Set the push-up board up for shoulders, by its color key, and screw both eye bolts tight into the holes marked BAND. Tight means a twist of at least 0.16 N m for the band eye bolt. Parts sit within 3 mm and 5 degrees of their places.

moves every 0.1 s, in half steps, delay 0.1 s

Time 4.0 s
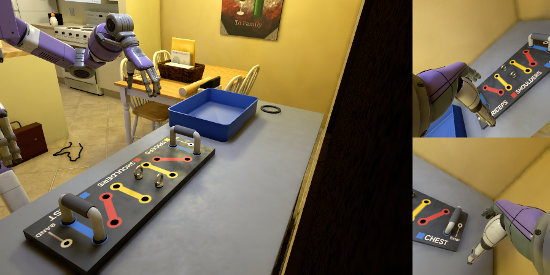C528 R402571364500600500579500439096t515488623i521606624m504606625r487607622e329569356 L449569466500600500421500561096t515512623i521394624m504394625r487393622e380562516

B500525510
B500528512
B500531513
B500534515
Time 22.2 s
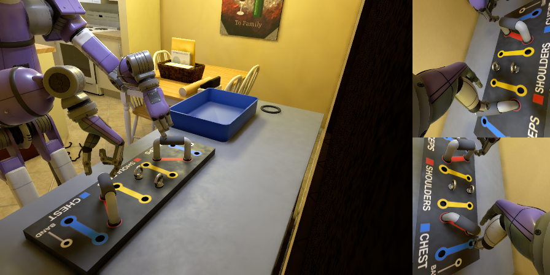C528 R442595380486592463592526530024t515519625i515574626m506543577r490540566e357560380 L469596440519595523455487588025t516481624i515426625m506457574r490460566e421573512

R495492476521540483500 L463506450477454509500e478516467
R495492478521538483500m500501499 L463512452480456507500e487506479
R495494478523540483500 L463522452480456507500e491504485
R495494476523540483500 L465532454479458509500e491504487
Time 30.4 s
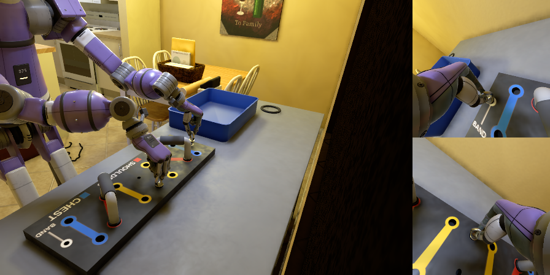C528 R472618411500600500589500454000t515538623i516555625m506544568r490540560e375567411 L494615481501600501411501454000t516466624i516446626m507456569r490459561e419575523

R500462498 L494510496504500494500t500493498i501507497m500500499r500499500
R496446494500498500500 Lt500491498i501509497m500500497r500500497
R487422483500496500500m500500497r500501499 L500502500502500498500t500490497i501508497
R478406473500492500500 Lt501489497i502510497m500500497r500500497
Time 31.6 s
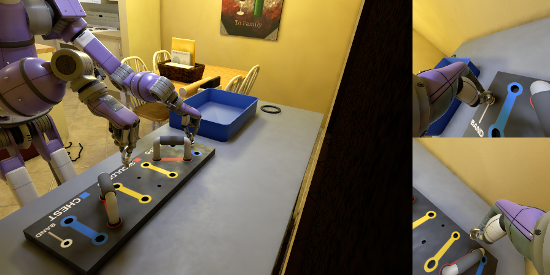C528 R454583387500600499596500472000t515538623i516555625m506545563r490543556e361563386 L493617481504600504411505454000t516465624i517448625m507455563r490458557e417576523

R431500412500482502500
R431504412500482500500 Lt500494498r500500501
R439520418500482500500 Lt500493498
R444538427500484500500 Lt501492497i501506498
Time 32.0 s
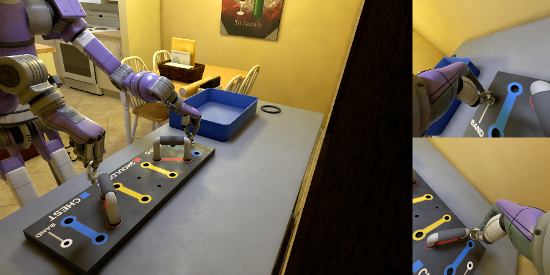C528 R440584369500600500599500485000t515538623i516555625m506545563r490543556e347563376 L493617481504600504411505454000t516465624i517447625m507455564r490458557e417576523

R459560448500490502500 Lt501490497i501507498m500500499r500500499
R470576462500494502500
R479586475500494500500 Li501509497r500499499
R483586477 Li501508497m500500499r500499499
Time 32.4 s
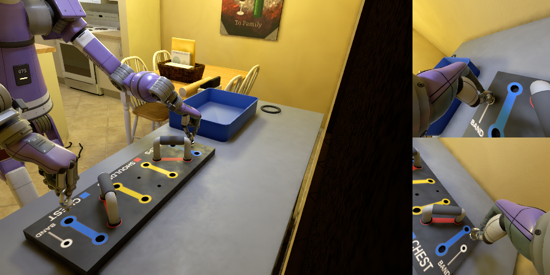C528 R430595357499600500600501493000t515538623i516555625m506545563r490543556e337565373 L493617481504600504411505454000t516464624i517447625m507455564r490458557e417576523

R489572487500498500500 Lt500492498i501506498
R494552496 Lt500493498i501505498
R498534500 Lt500494499i500504499m500500501r500501501
R500518500 Lt500495499i500503499m500501502r500501502
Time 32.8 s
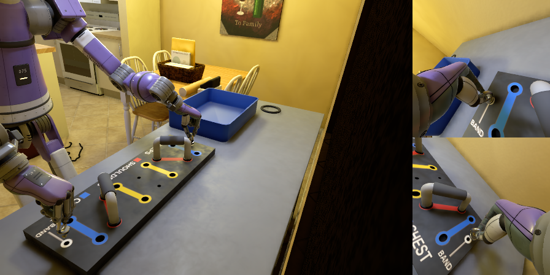C528 R428610354500600500600500495000t515538623i516555625m506545563r490543556e334569376 L493617481504600504411505454000t516465624i517448625m507455563r490457556e417576523

Lm500501503
R500502500 Lt500496499i500502499m500501503r500501503
R500500500 Lt500497499m500500503r500501503
Li500501500m500500503r500501503
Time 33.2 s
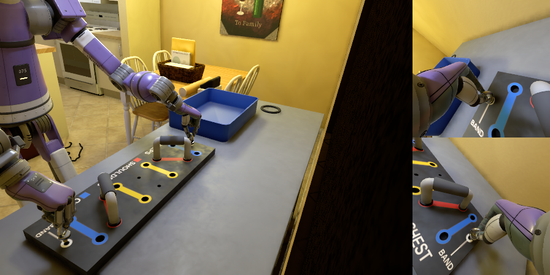C528 R428612354500600500600500495000t515538623i516555625m506545563r490543556e334569376 L493617481504600504411505454000t515465625i516447626m507456566r490458558e417576523

Lt500498499m500500503r500501503
Lm500500503
Lr500500502
Lt500498500m500500502
R500500500 Lr500500501
R500502502 Lr500500501
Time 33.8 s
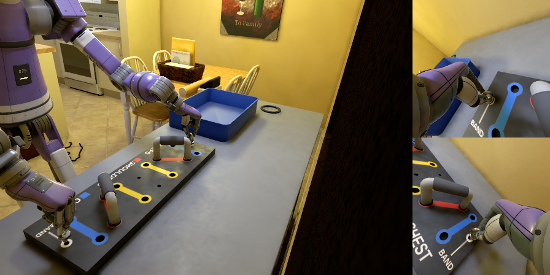C528 R428612354500600500600500495000t515538623i516555625m506545563r490543556e334569376 L493617481504600504411505454000t515466625i516446626m507456571r490459563e417576523

R500506504t502508498i502490496 Lm500500501
R500508502 Lr500500501
R500508500
R502508498
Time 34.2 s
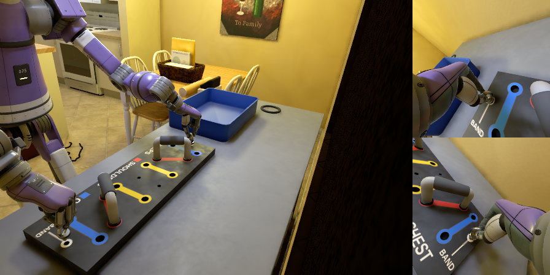C528 R428614354500600500600500495000t516540623i517551624m506545563r490543556e334570376 L493617481504600504411505454000t515466625i516446626m507456572r490459564e417576523

R502510498t500507497i500495498
Rt499497501i499505502m500498512r500497510 Lt500499499m500500501
Rt500501500i500501501m500498511r500497509
Rt501506498i501496498m500499505r500499505
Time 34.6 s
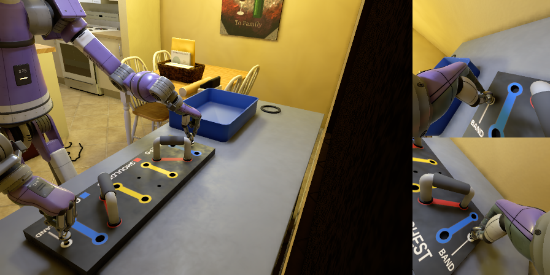C528 R428615354500600500600500495000t515539623i517553625m507543569r490541561e334570377 L493617481504600504411505454000t515466625i516446626m507456573r490459564e417576523

Rt501509497i501491496m500500497r500500497
Rm500500497r500500497 Lt500496499
R500494500t500508498m500500497r500500497 Lt500495499i500502499m500500499r500500499
R500490500i501493498m500500497r500501497 Li500503499m500500498
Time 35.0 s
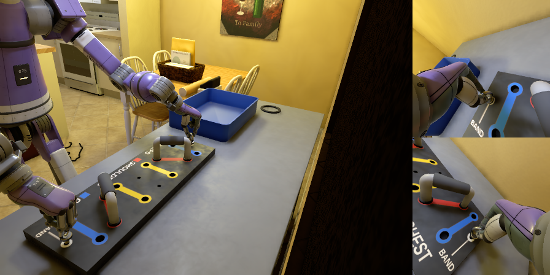C528 R428615354500600500600500495000t516541623i517552624m507543569r490540561e334570377 L493617481504600504411505454000t515466624i516447626m507456573r490459564e417576523

Lm500500497r500500498
Rm500500497r500501497 Lt500495499
Lt500496499m500500498r500500498
Rt501508497i501492497m500500497r500501498 Lt500497499r500500499
Li500502499
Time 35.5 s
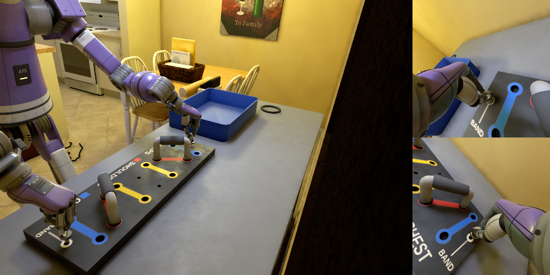C528 R428614354500600500600500495000t515541623i517552624m507544565r490542557e334570377 L493617481504600504411505454000t515465624i516447626m507456570r490459562e417576523

Lt500498499m500500501r500500501
Rm500501499r500501500 Lt500498500i500501500
Lt500495499i500503499
Lt500491498i501507498m500500499r500500499
R496502502 Lt500493498i501505498m500500497r500499498
R494504502m500501500 Lt500495499i500503499
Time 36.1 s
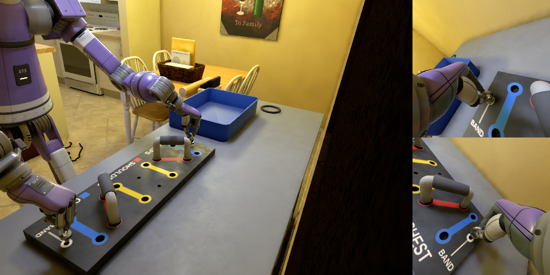C528 R428614354500600500600500495000t515541623i517552624m507544563r490543556e334570377 L493617481504600504411505454000t515465624i516447626m507456570r490459562e417576523

R494506500 Lt500497499i500502499m500500499r500500499
R498506500 Lm500500501
R502508498t500497501i500503501m499498511r500497510 Lt500498499i500501499m500500502r500501501
R502510498t500502500i500498500m499498510r500497509 Li500501500m500500502r500500502
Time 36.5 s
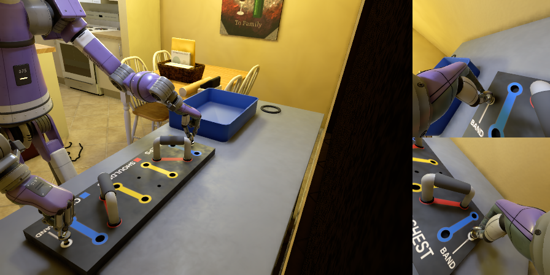C528 R427615354500600500600500495000t515541623i517552624m507545563r490543556e333570377 L493617481504600504411505454000t515465624i516447626m507456568r490459561e417576523

Rt501507498i501494498m500499505r500499504 Lt500496499i500502500m500500502r500500502
R500502500t501510496i501490496m500500497r500500497 Lt501492498i501506498m500500501
Rt501510497i502490496m500500497r500500497 Lm500500498r500500498
Rm500500497r500500497 Lt500495499i500504499m500500497
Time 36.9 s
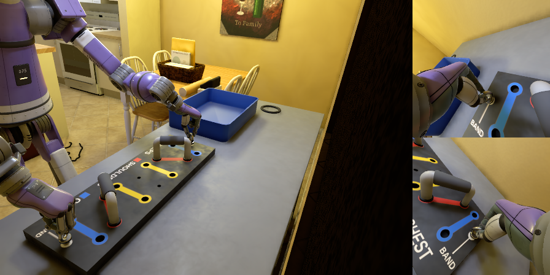C528 R427616354500600500600500495000t515541623i517552625m506543570r490541562e334570377 L493617481504600504411505454000t515465624i516447626m507456570r490459563e417576523

R500500500t501509497m500500497r500501497 Lt500497499i500502499m500500498
R500506502
R498512502498500498500m500500497r500501497 Li500502499m500500501r500500501
R498510502m500500497 Li500501500m500500502r500500502
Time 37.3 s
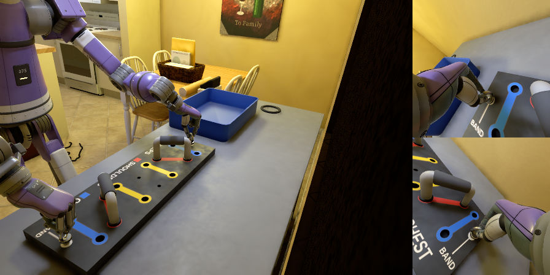C528 R428617354500600500600500495000t515542624i517552625m506543567r490541559e334571377 L493617481504600504411505454000t515465624i516447625m507456568r490459560e417576523

R498504500r500501498 Lt501493498i501504499r500500501
Rm500501498r500501499 Li501505498m500500499r500500499
Rr500501499 Lt500494499
Rm500501499 Lt500495499i500503499
Lt500493498i500504499
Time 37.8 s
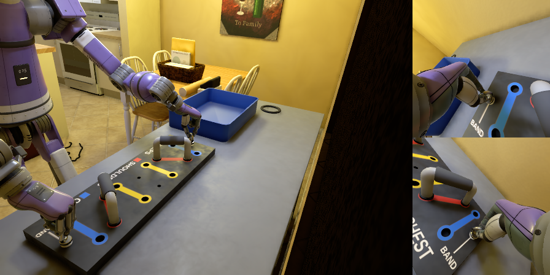C528 R427618354501600499600499495000t515542623i517552625m506545563r490543556e333571378 L493617481504600504411505454000t515465624i517447625m507456568r490459560e417576523

Rt501506498i501494498m500500502r500499502 Lt500495498i500503499m500500499
Rt501500500i499500500m500497504r500499505 Lt500498499i500501499m500499500
R500500500500498500500t500495501i499505501m500499507r500499506 L500500500t500501500i500500499m500500501
Rt500489501i498511501m500500504r500499506 Lt500501500i500499500m500500501
R500502500500498500500t500484500i499516500m500500503r500499505 Lt500502500i500498500
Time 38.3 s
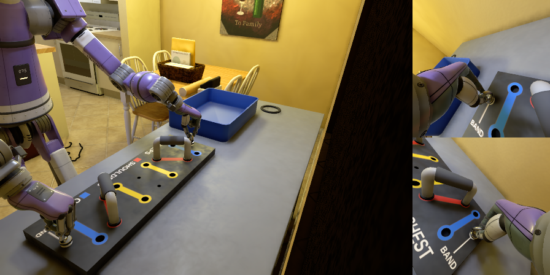C528 R427618354501600499600499496000t515537624i516557625m506543569r490541562e333571378 L493617481504600504412505454000t515466624i516446625m507456568r490459560e417576523

R500502500500496500500t500483500i499516500m500500502r500499504 L498502500498502502500t500503500i500497500
R498502502500494500500m500500502 L498504498t500506500i499493500m500500501r500500501
R498502500500492502500t500494500m500500502 L496508498498502502500t500510500i499487500m500500502r500501503
R496504500502490502500m500500502 L496508496498502504500t500512500i499484500m500501504r500501504
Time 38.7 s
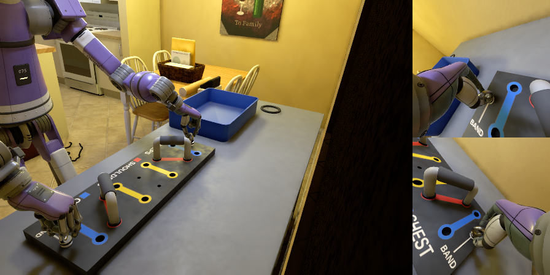C528 R427619354501600499600499499021t515521624i515572625m506543571r490540566e333571377 L493617480503600503411504454006t515470624i516442625m507456569r490459561e417576523

R498504500502486500500m500500502 L494508496496504504500t500508500r500500504
R496502500500486500500m500500502 L496508496496504504500m499500502r500500503
R494502494500490500500 L494508492m499500502
R491502487 L495504484498502502500
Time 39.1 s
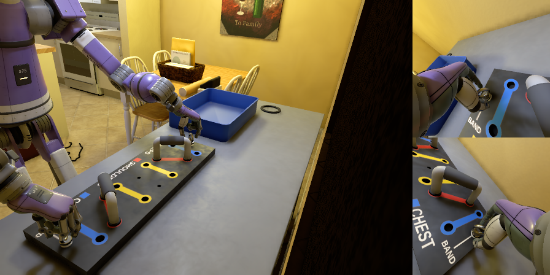C528 R426619354500600499600500508023t515520624i515573625m506543573r490540566e334570377 L492619479500600500410501457022t515480624i515428625m506457572r490460565e417577523

R481502477m500501501 L490502471
R470502470 L482500463
R461500482500498500500 L468500472
R456500501 L457500487
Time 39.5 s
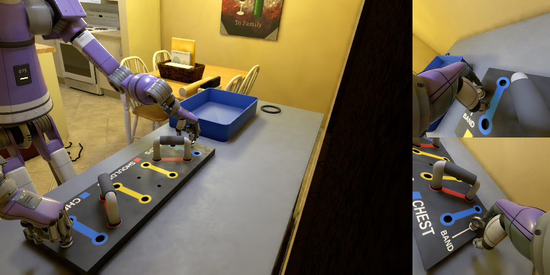C528 R422620350500600500600500510025t515520624i515576626m506544574r490540566e332569376 L489620474500600500410500457025t515480624i515424625m506457574r490460566e416577520

R464500526 L457502512i500504500
R480502541i500494499 L468502532i500505500
R507502548i502494499 L493500544i499505500
R530502544i502497500 L517502549
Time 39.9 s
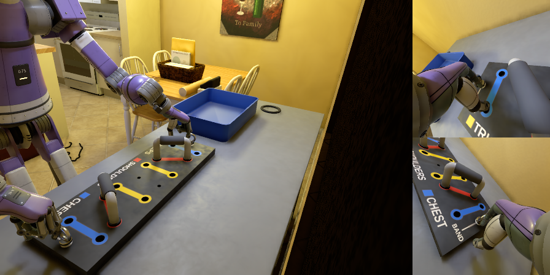C528 R416620354500600499600500509023t515520624i514572625m506544574r490540566e324570375 L482620476500600500409500458022t515480624i516428625m506457574r490460566e412581524

R545500521 L540502532
R548500493 L549502511i498495500
R536500468i499505501 L545500479i499493501
R513500455i499505501 L526498459i500494500
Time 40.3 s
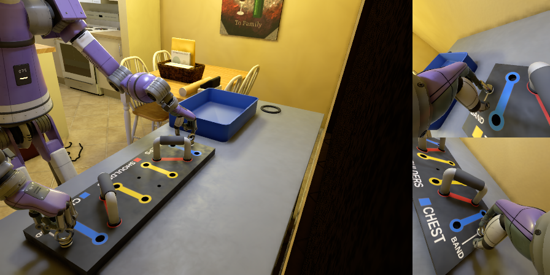C528 R424620357500600500599500511021t515520624i516568625m506544574r490540566e330571377 L489620481500600500410500457021t515480624i514430625m506457574r490460566e414579526

R484500457i498507501 L501498454
R466500468500502500500i498506500 L478500461
R454502491 L461500478i501502500e488510501
R459502518 L456500499i501505500e485512523
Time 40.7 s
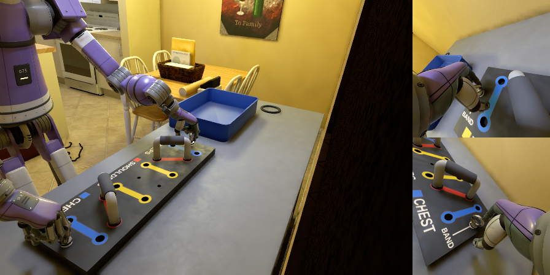C528 R421620349500600500599500510026t515520624i514579626m506544574r490540566e331569375 L488620473500600500410500457026t515480624i514421625m506457574r490460566e415578519

R474502537i500495500 L464500526i501507500
R493502546i501493500 L480502541i501508500
R519504549i502492500 L505502546i499507500
R542502536 L530502544i498502500
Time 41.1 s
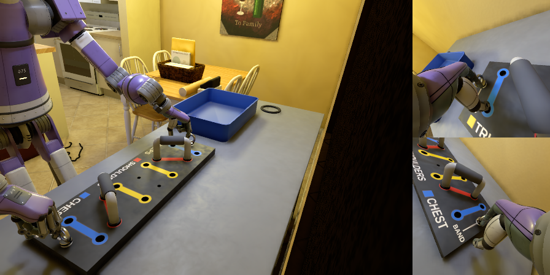C528 R417620356500600500600500509022t515520624i514570625m506544574r490540566e324571376 L482620478500600500409500458021t515480624i517432625m506457574r490460566e412580527

R550502509i501502500 L547504523i498497500
R543500480i500504500 L550502495i498492500
R520500459i500505500 L534500466i499492500
R497500454i499506500 L513498453i499494500
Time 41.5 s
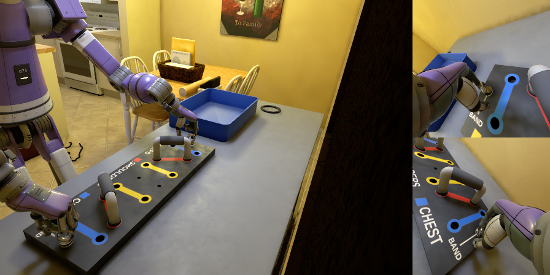C528 R425620356500600500600500510021t515520624i516568625m506544574r490540566e332571377 L490621480500600500410500457021t515480624i514430625m506457574r490460566e415578526

R472500462i498508501 L486498457
R459502480 L468500468i501499500
R456504505 L456502491i501503500
R464502528i500496500 L457500514i502506500
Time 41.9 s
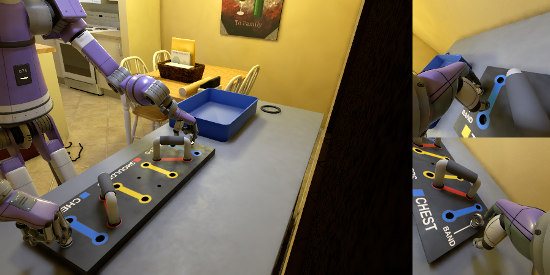C528 R420620350500600500600500510027t515520624i514580626m506544574r490540566e330569375 L487620473500600500410500457027t515480624i514420625m506457574r490460566e415578520

R486502541i501493500 L474502537i501508500
R507504550i502491500 L495502548i500509500
R534502544i502496500 L519504547i499505500e508492529
R549504527 L540504532i498499500
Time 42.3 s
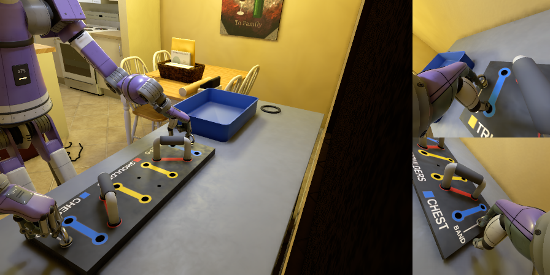C528 R417620356500600500600500508021t515520624i515569625m506544574r490540566e324571376 L482620478500600500409500458020t515480624i517432625m506457574r490460566e412581526

R547502491i500504500 L550502505i498494501
R530502466i499505500 L543500476i498492501
R505500454i499506500 L521498455i499494500
R481500457i499508501 L499498452i500495500
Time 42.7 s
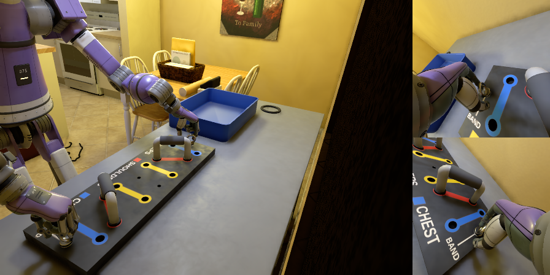C528 R425621354500600500599500510021t515520624i516568624m506544574r490540566e333571377 L490621479500600500410500457022t515480624i514429626m506457574r490460566e415578524

R463500474 L474500462
R454502495i499501500 L459502482
R461502522i499497500 L455502507i501505500
R474504539i500494500 L464500528i501507499
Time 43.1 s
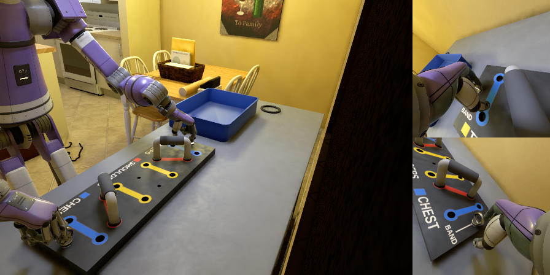C528 R418620350500600500600500510027t515520624i514581626m506544574r490540566e329570375 L485621473500600500410500457026t515480624i514420626m506457574r490460566e414579520

R499504546i501491500 L488502541i500509499
R521504551i502490500 L511502549i499506499
R542502534i501498500 L534502540
R550502509i501504500 L549504521i498496501
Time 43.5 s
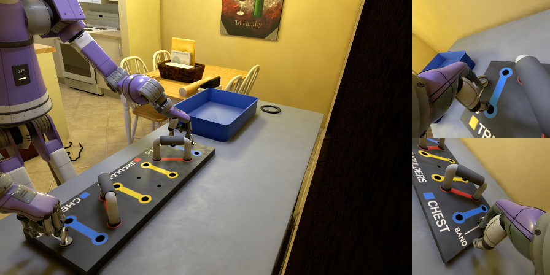C528 R418621357500600500600500509020t515520624i515567625m506544574r490540566e325572376 L483621479500600500409500458019t515480624i516435624m506457574r490460566e412581526

R539502476i500505500 L549502489i498491501
R520502459i500506501 L534500466i499492501
R508502472i499507501 L518498475i500494501
R506500494i498508501 L508498496i500496501
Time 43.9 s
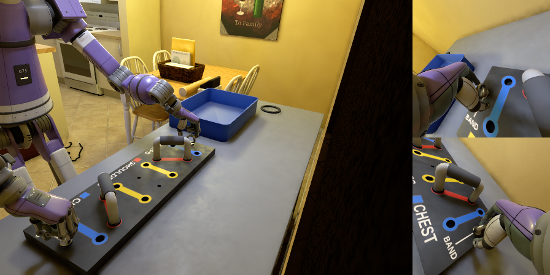C528 R425621353500600500599500510022t515520624i516571625m506544574r490540566e334570377 L491621478500600500410500457023t515480624i514426625m506457574r490460566e415578523

L504500508
Ri499500500 Li500501500
Ri500498500 Li501503499
R500502500
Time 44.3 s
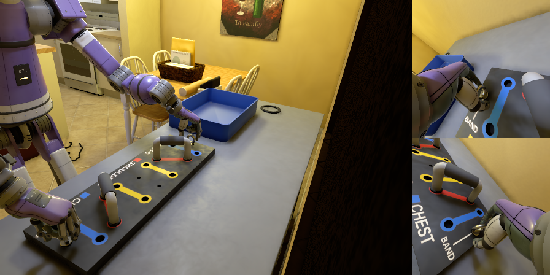C528 R426621353500600500600500510024t515520624i515575626m506544574r490540566e335570377 L492621478500600500410500457024t515480624i515424626m506457574r490460566e416578522

Rt500503500i500497500 Lt500497500i500504500
R508500506t500508500i500492500 L506500506500496500500t500492500i500509500e506494502
R511500511t500511500i501487500 L509500513500492500500t500488500i500511500e508492502
R510500509500498500500t500503499i500495499 L507500510500490500500t500497499i500504499
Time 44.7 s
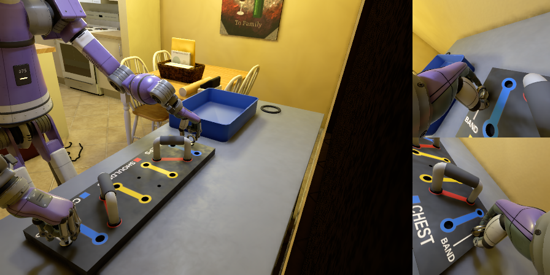C528 R427621354500600500600500510017t515525624i515570626m506544574r490540566e335570377 L492621479500600500410500456016t515475624i515431626m506457574r490460566e416577522

Rt501516496i502483495m500500498r500500498 L502502504500492500500t501484495i502516495m500499498r500500498
Rt500502500i500497500m500499500r500500501 L498500500500494500500t500498500i500504500m500499501r500500501
Rt500500501r500500501 L500500500502494500500t500500501i500500501r500500501
Rt499497502m500500501 Lt499504502i499497502r500500501
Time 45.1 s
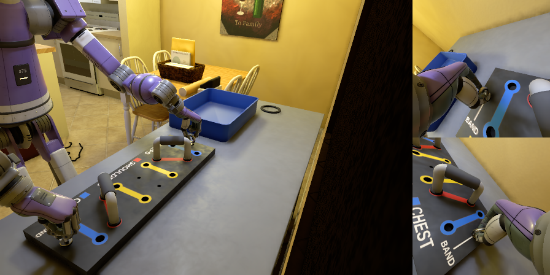C528 R428621355500600500599500511001t515535623i516558624m506543574r490540565e336570378 L493621480500600500413500451001t516465623i516442624m506456573r490460566e417577522

Rt501512497i502488496m500500499r500500499 L500500500500500500500t501493498i501507498m500500499r500500499
R500500500500510500500t500501500i500501500m500501500r500500499 L498500500500512500500t502478492i503522491m500500497r500500497
R500500500500522500500i499503501r500499500 L500500500500524500500t500498500i500501500m500501500r500499500
R502500500500534500500t500494502i499507502r500500501 L500498500500538500500t500494498i501506498m500500499r500500499
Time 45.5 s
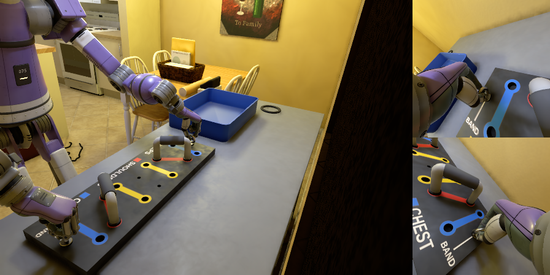C528 R428621354500600500600500506000t515537623i516556624m506544574r490540565e336570378 L493621480500600500411500454000t516459621i517448622m506456573r490460564e417577522

R500500500500544500500t500496501 L500498500500548500500t499501501i500499501m500500497r500500497
R500500502500552500500t500499501 L500500500500554500500t499502501i500498501m500500497r500500497
R500500502500556500500 L500500500498558500500t498503501m500500497r500500497
R502502502500556500500 L500500498498560500500m500500497r500499498
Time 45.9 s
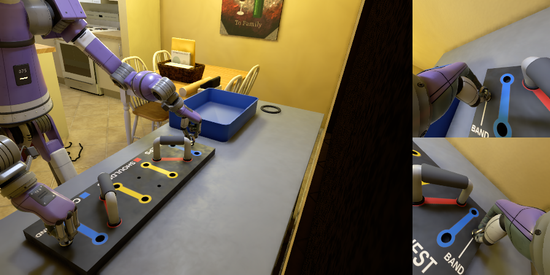C528 R428621354500600500596500473005t513532625i516560625m506544574r490540566e333574380 L493621480500600501401500487000t517462623i516444624m506456571r490460562e416577531

R502502500498558500500t503501500 L500500498500562500500t498500500i500501500
R502502502498556500500 L500500498500560502500i500501500
R500502502500556500500t505502499 L500500498498558502500t497501500i500501500m500500501r500500501
R502502500500550500500t506502499i499501500 L500502498498552500500t496502501i500499500
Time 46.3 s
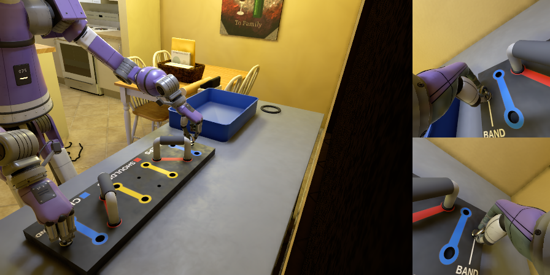C528 R428621355501600500578499437006t511531625i516561625m506544574r490540566e335579386 L493621481500600501405500530000t520463623i516442625m506456568r490459560e417573541

R500502500500546502500t508503499i499500500 L500502498500550500500m500500502r500501502
R500502500500540502500t509503500 L498502496500544502500i500499500
R500502500500530502500t510503500i498500500 L498502496500532502500t493502500m500501502r500500502
R500502500500518502500t512503500 L498502496498520500500e508486506
